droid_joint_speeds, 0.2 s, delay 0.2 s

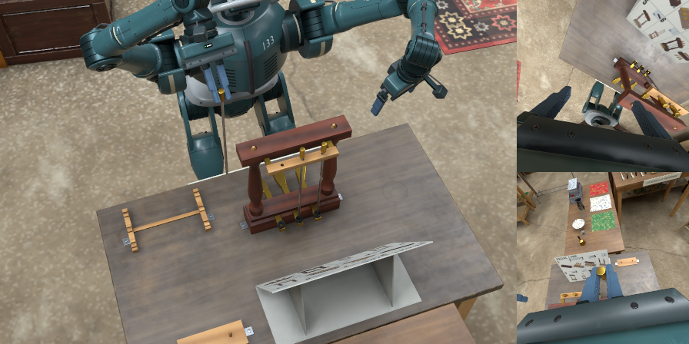R joints 147 30 -89 77 -79 97 45, 462 -153 677, 70 6 -71, 8 -100 -1, 13. L joints 138 43 -117 76 133 -115 -127, 425 287 464, -24 -9 -97, 34 -94 0, 110. Torso joints 328. Base. Camera 1405 -355 1750, -56 16 -82, 31 95 -2

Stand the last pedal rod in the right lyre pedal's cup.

[-0.07, -0.40, 0.22, -0.26, 0.08, -0.25, -0.22, 1.00, 0.00, 0.00, 0.00, 0.00, 0.00, 0.00, 0.00, 0.00, 0.000, 0.000, 0.000, 0.00]
